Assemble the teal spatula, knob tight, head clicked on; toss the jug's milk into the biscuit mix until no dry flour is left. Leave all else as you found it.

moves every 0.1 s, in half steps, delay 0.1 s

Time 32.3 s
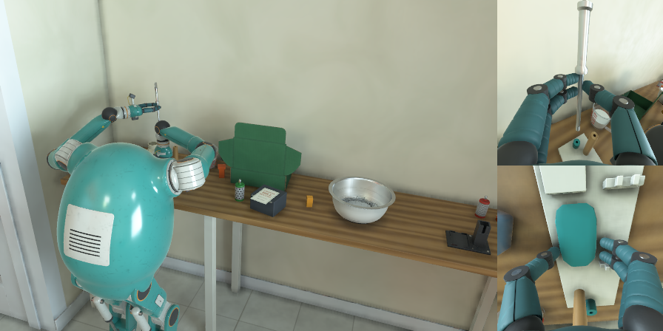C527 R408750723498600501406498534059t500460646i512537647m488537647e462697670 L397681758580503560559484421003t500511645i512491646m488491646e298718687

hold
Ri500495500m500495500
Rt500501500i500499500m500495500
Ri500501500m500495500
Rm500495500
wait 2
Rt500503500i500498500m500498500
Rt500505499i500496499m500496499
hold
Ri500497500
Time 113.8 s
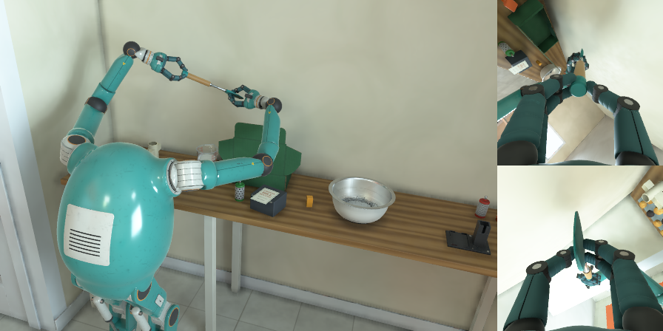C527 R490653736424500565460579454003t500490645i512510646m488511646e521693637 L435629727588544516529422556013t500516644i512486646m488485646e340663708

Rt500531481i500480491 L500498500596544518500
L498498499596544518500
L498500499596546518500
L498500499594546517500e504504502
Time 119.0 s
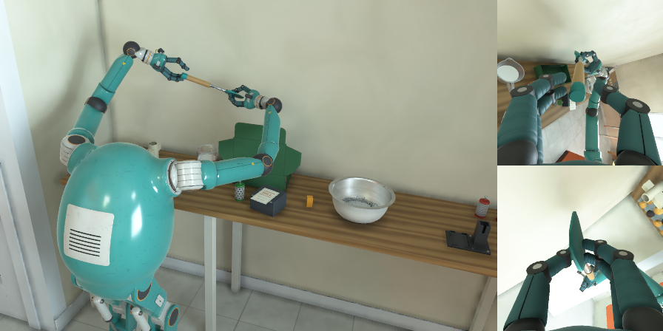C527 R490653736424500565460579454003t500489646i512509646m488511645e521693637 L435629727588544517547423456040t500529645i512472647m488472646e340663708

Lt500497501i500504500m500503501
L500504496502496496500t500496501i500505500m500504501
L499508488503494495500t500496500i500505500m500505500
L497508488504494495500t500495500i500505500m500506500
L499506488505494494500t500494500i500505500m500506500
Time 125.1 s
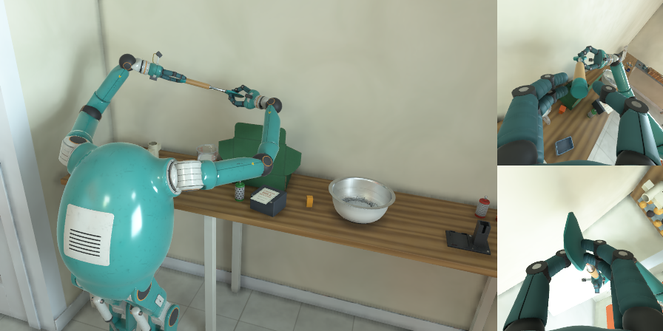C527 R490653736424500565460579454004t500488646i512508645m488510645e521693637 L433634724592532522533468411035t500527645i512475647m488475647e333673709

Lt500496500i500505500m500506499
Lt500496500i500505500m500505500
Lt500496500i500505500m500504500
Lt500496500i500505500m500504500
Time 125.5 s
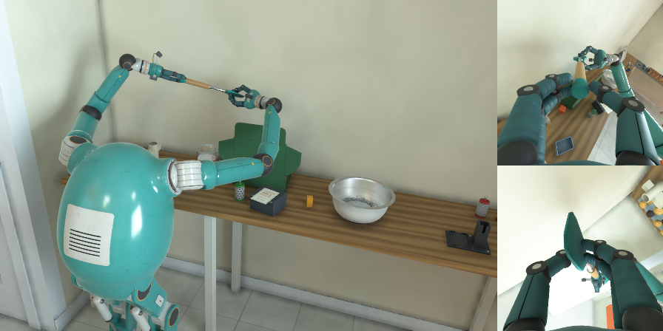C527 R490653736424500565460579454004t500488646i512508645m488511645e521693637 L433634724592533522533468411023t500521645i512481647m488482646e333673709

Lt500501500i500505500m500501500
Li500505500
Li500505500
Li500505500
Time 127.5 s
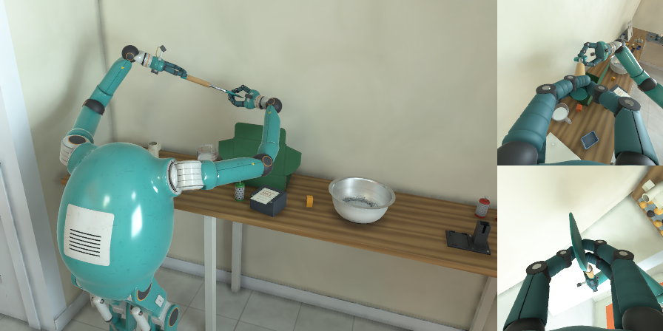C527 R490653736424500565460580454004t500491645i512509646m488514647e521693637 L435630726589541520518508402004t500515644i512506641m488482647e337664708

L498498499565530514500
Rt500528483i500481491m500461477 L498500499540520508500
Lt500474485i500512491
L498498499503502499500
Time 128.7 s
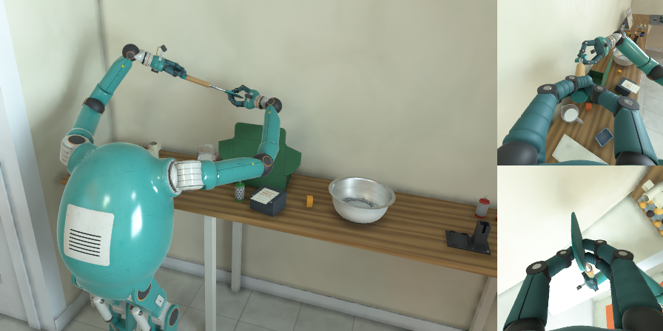C527 R490653736424500565460579454004t500490645i512509646m488512646e521693637 L435629726589541520517511402001t500513643i512508639m488482647e337664708

Lt500502500i500498500m500498500
L498500499t500502500i500497500m500497500
Lt500503500i500496500m500497500
Lt500513501i500480504m500489499
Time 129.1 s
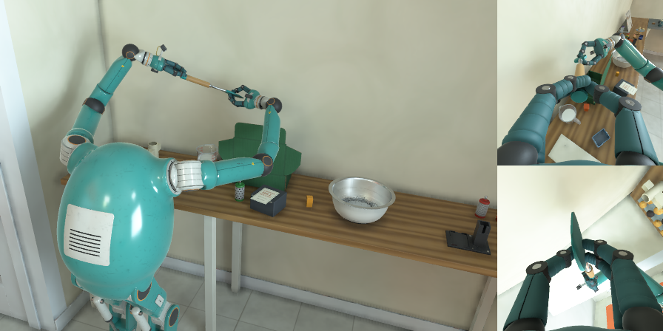C527 R490653736424500565460579454003t500490645i512509646m488512646e521693637 L435629726589541519517509402006t500516643i512506640m488480647e337664708

Lt500512502i500472506m500491500
Lt500508501i500473505m500495499
Lt500503501i500482503
Lm500501500
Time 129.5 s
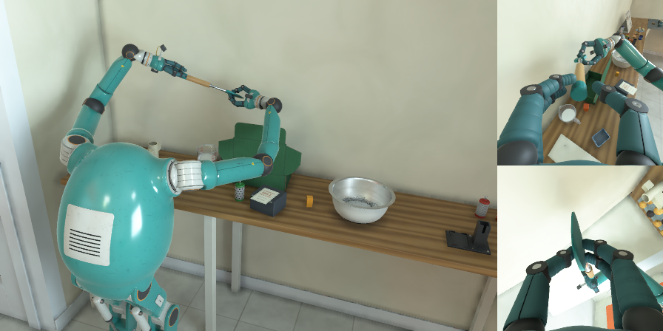C527 R490653736424500565460579454003t500490645i512509646m488512646e521693637 L435629726589541519517509402034t500527645i512482645m488471647e337664708

Li500495501
L500500500496498500500t500501500
L500500500476490495500
L500500500456480490500
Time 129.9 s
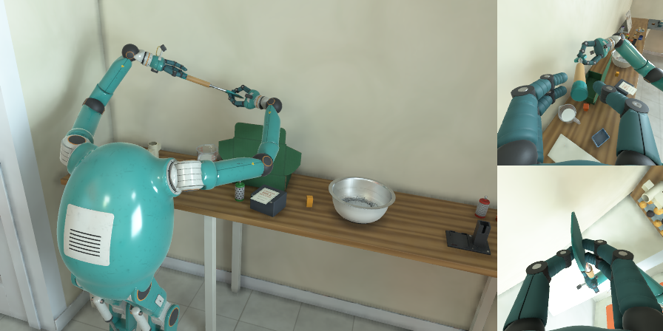C527 R490653736424500565460579454003t500490645i512509646m488512646e521693637 L435629726589541519518507402039t500528645i512473646m488472647e337664708

L500500500445476489500
L500500500447478490500
L501500498468486493500
hold
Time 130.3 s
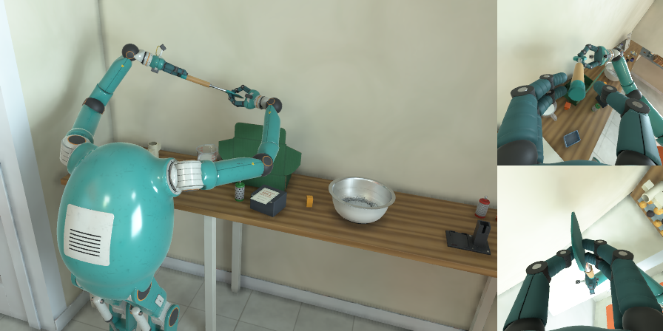C527 R490653736424500565460579454003t500490645i512509646m488512646e521693637 L435629726589541519532471410040t500529645i512473646m488472647e337664708

hold
hold
hold
L496502503462484491500e501510503
L494506504423468480500
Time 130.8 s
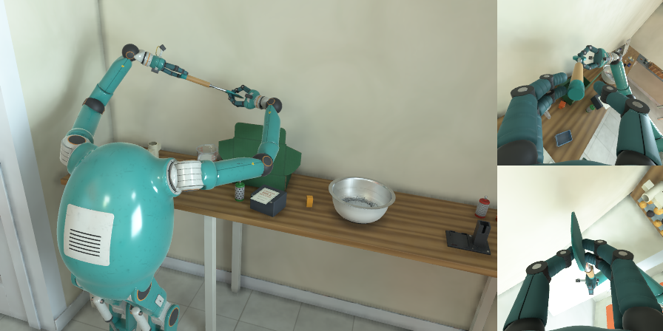C527 R490653736424500565460579454003t500490645i512509646m488512646e521693637 L435629726589541519534466412040t500529645i512473646m488472647e337664708

L495510506409462478500
L494504504409462478500t500497500i500502500m500503500
L497504501409462478500t500494499i500505499m500505499
L500502500408462480500t500498500i500502500m500502500
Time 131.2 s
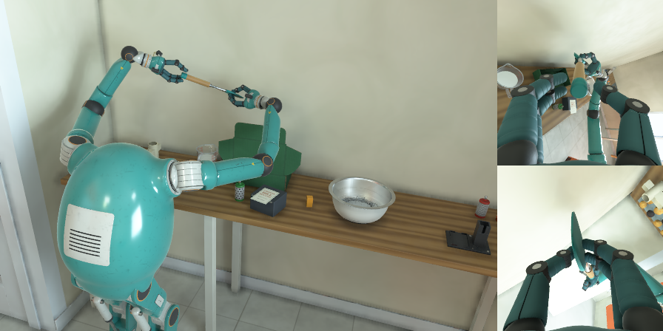C527 R490653736424500565460579454003t500490645i512509646m488512646e521693637 L434631727591538518542415469037t500528645i512473646m488473647e336668709

L500500500407462481500t500493499i500506499m500506499
L500500500413464482500t500498501i500503501m500504501e506504501
L500500500445478489500t500497500i500504500m500505500
Lt500497501i500504501m500504501
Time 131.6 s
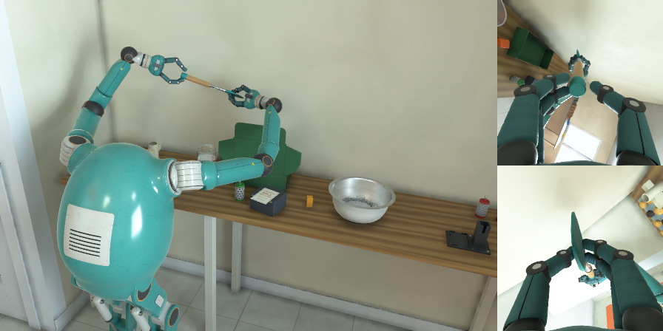C527 R490653736424500565460579454003t500490645i512509646m488512646e521693637 L434631727591538519531410532028t500522645i512478646m488478646e336668709

Lt500496500i500505500m500506500
Lt500496500i500505500m500506500
L500500500500500500500t500495500i500505500m500506499
Lt500501500i500505500m500501499
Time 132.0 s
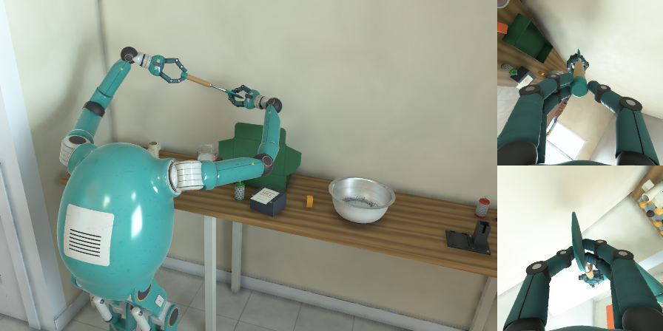C527 R490653736424500565460579454003t500490645i512509646m488512646e521693637 L434631727591538519528413540020t500520645i512483647m488482647e337668709

Lt500501500i500505500
Lt500493498i500504499m500506498
Lt500479492i500512495m500516495
Lt500472487i500517492m500521492
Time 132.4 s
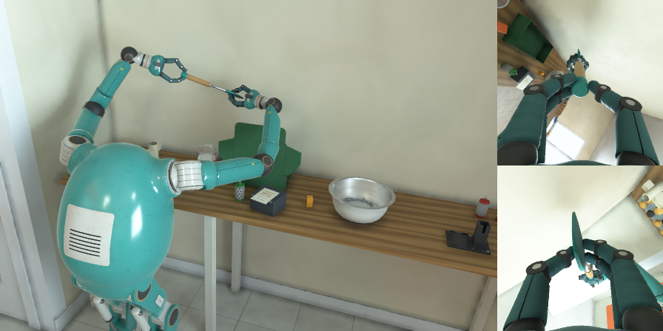C527 R490653736424500565460579454003t500490645i512509646m488512646e521693637 L434631727591538519528413540017t500519646i512487647m488483647e337668709

L498500499504502502500i500517492m500521491
L498498499513504502500m500523490
L500498500541516507500
L500500500569528514500t500475487i500516492m500525489
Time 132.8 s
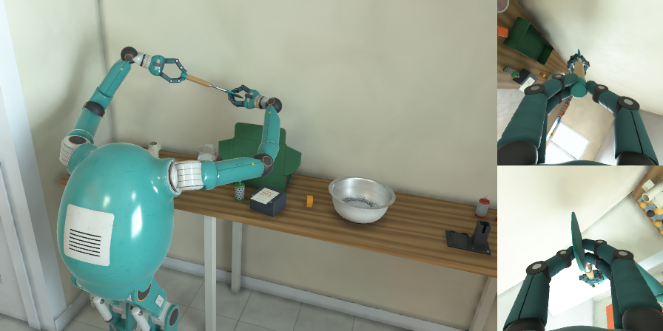C527 R490653736424500565460579454003t500490645i512509646m488512646e521693637 L434631727591538519533409526013t500516645i512489646m488483647e337668709

L498500499581532517500t500472484i500519491m500527488
L498498499585534517500t500469482i500521489m500529486
Rt500530482m500463478 L498498499587534518500t500468481i500521489m500531485
L498500499587534518500
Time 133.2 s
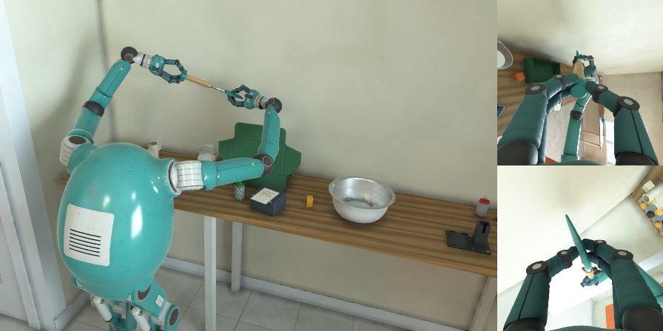C527 R490653736424500566461580455004t500492644i512509646m488517648e521693637 L434631727591538518542415469012t500516645i512490645m488483647e336668709

Rt500527484i500481490m500459475 L498500499587536518500
L498500499581534517500i500523488m500527487
L498500499553522510500
Rt500526485i500480489m500461478 Li500528486
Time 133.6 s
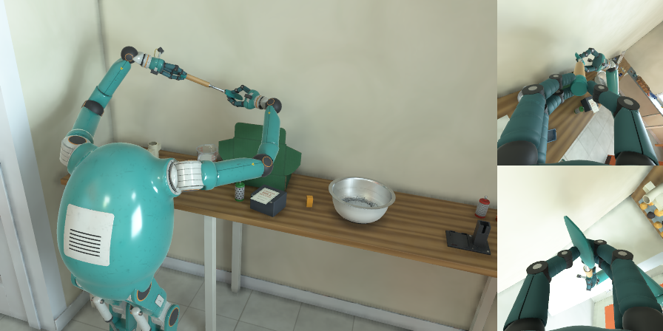C527 R490653736425500566461580455004t500492644i512510647m488517648e521693636 L434631727590539519536455418013t500516645i512484647m488488646e336667708

Rm500459474 Li500531485m500522489
hold
L499498497496500498500
L499498497466488492500
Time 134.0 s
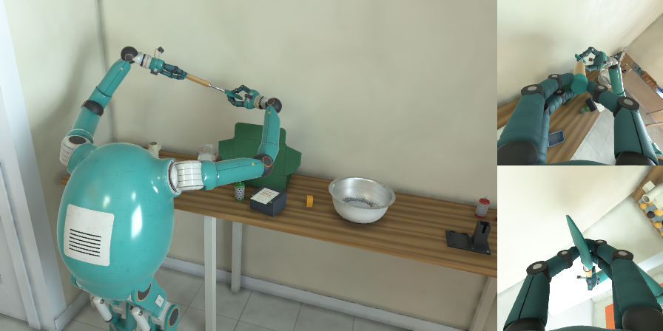C527 R490653736425500566461580455004t500492644i512510647m488517648e521693636 L434631727590539519536456418013t500516645i512484647m488488646e336667708

L498500499438476485500
L498500499435474486500
Rt500528483m500462476 L498498499448480488500t500475487i500524489m500517492e506506501
Rt500529482i500481490m500464478 L501498498467488491500t500491497i500509498m500506498
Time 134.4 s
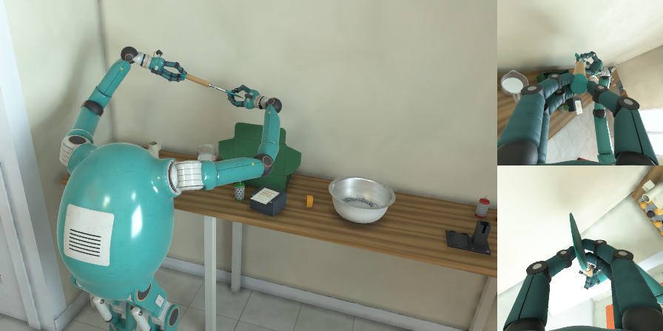C527 R490653736424500565460580454004t500490645i512509646m488513646e521693637 L434631727590539519543426448013t500516645i512484647m488488646e335667708

L501500498483494494500t500501500i500499500m500499500
L498500499492498498500t500502500i500498500m500498500
L497498501500502500500t500503500i500497500m500496500
L497498501534514508500t500504500i500497500m500496500
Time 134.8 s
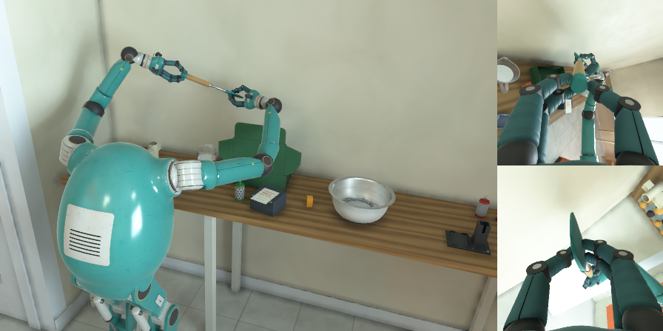C527 R490653736424500565460579454003t500490645i512509646m488512646e521693636 L434631727591538518542419459018t500519645i512481647m488486646e336668708

L500500500569528514500t500511500i500490499m500485500
L501500498583534516500t500509500i500492499m500484500
L500502500581532517500t500506500m500489500
L500500500550520511500i500498500m500497500
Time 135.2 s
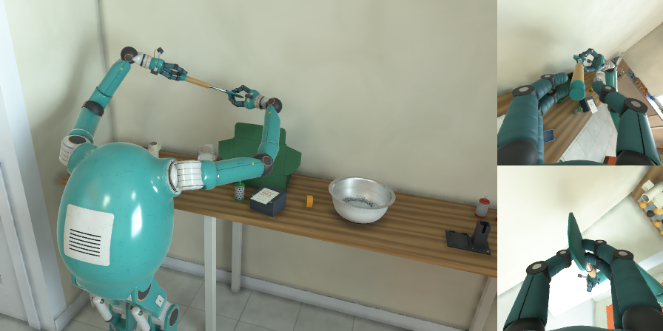C527 R490653736424500565460579454004t500489645i512509645m488512646e521693636 L434631727591538518536454419038t500528645i512473646m488473646e336668708

Rt500531481i500482491m500466479 L500500500518508504500
hold
hold
hold
hold
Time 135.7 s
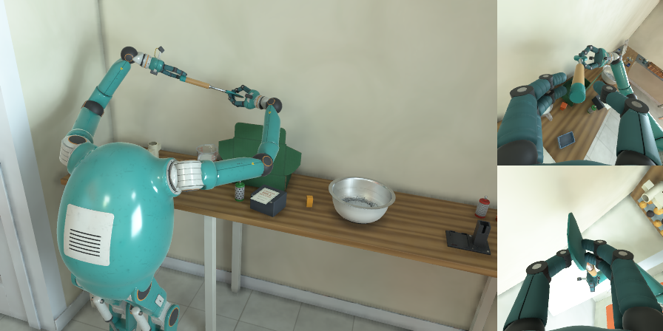C527 R490653736424500565460579454004t500489645i512509645m488512646e521693637 L434631727590538518532468411040t500529646i512472647m488472646e336667708

L501504498501500498500
L504510497500500496500
L510516498501500494500
L518522500501500494500
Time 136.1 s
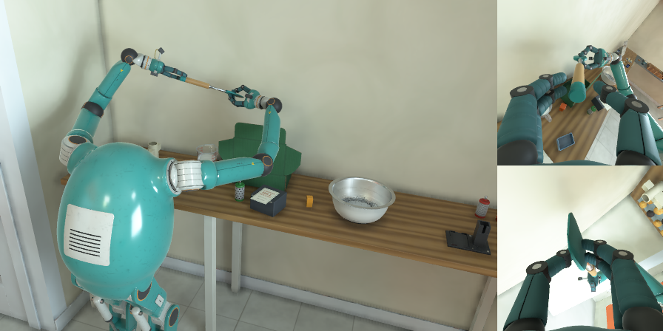C527 R490653736424500565460579454004t500489645i512509645m488512646e521693637 L435633727592536519531467411040t500529646i512472647m488472646e335670709

L532524502500502496500
L542524505
L549520508501500498500
L550518511
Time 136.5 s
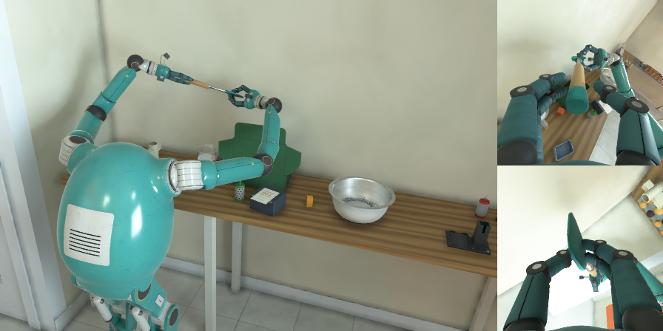C527 R490653736424500565460579454004t500489645i512509645m488512646e521693637 L442637727592534518529467410040t500529646i512472647m488472646e338673709

L545516508
L537514507
L528510507
L521508503
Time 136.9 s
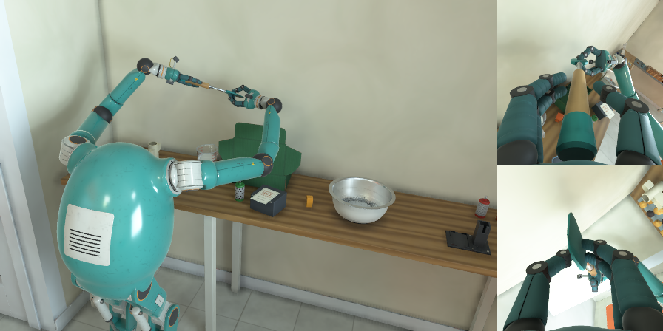C527 R490653736424500565460579454004t500489645i512509645m488512646e521693637 L451641729593533518529467410040t500529646i512472647m488472646e345674709

L513504502
L508504502
L506504501
hold
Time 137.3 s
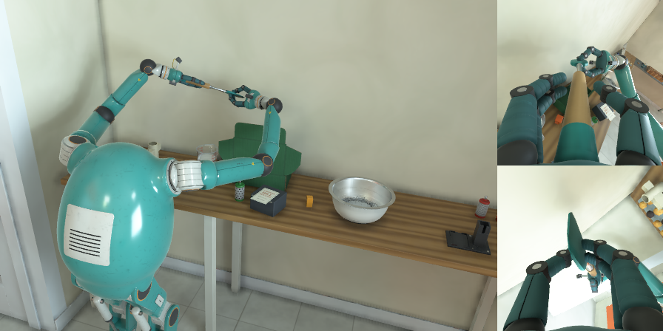C527 R491653736425500566460579454004t500489645i512509645m488512646e521693636 L453641730593533518530467410040t500529646i512472647m488472646e347674709

L504502500t500496500i500504500m500504500
Lt500495500i500505500m500505500
Lt500495500i500505500
Rt500531480i500483492 Lt500495500i500505500m500505500
Lt500495500i500505500m500505500
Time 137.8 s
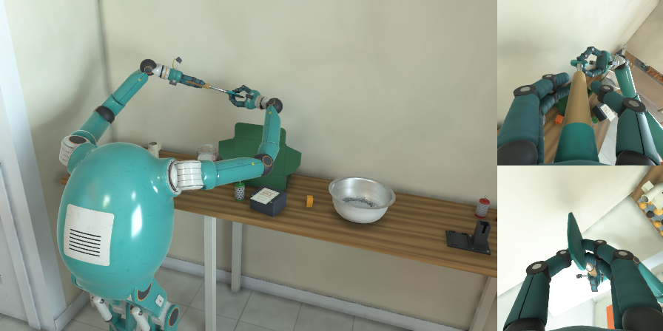C527 R491653736425500566460579454004t500489645i512509645m488512646e521693636 L453641730593533518530467410030t500524645i512476647m488476646e347674709

Lt500495500i500505500
Lt500495500i500505500m500505500
Lt500495500i500505500m500505500
Lt500495500i500505500
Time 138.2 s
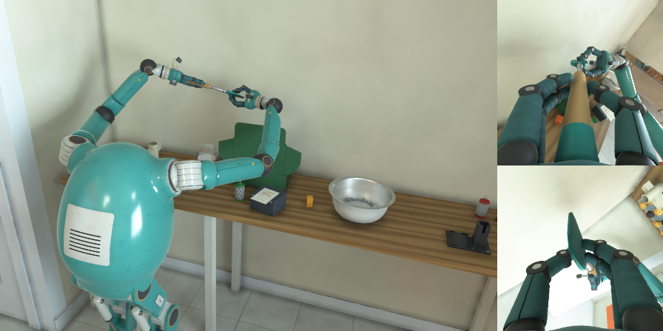C527 R491653736425500566460579454004t500489645i512509645m488512646e521693636 L453641730593533518530467410018t500518646i512483647m488482647e347674709

Lt500500499i500505500m500499500
Lt500501500i500505500m500499500
Lt500492497i500505498m500506498
Lt500478491i500514494m500517494
Lt500467482i500523488m500526489
R494496499500498500500 Lt500466479i500525487m500527487
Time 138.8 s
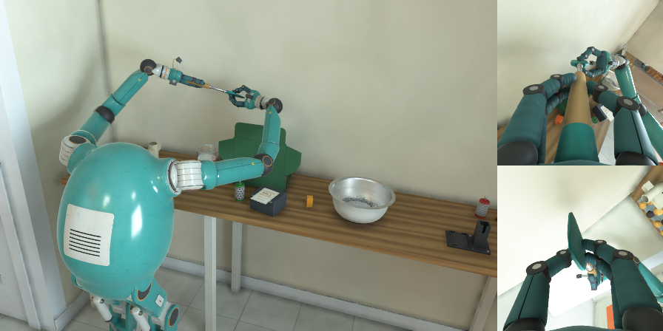C527 R491653736425500566460579454004t500489645i512509645m488512646e521693636 L453641730593533518530467410014t500516645i512486647m488483646e347674709

R496496500502496496500 Lm500528486
R496494500504496491500 Li500518491m500529486
R496494500507494486500 Lt500468480
R496494500506490483500
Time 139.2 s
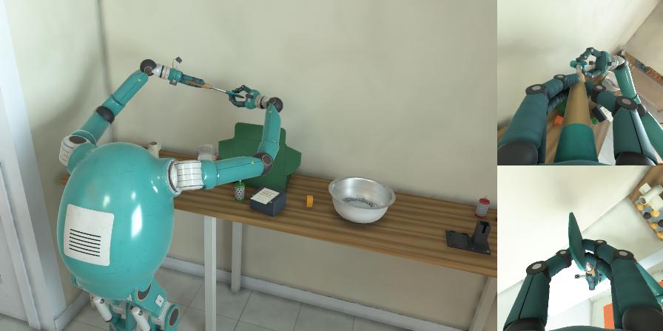C527 R491653737424502565464581454003t500489645i512509645m488512646e521691637 L453641730593532518529467410009t500513645i512492644m488483646e347674709

R496494500505492485500
R496494500506494487500
R495496497
R495496497
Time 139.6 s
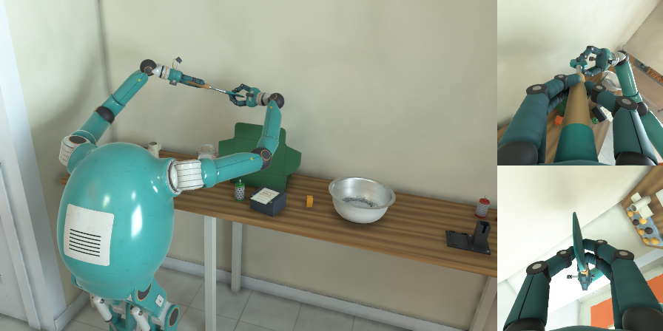C527 R491653737421509561475586456003t500490645i512510646m488512646e519687640 L453641730593532518529467410008t500513645i512493644m488483646e347674709

Li500515492m500530485
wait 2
L505506503
L508506502t500475487i500511495m500524490
Lt500491496i500504498m500508497
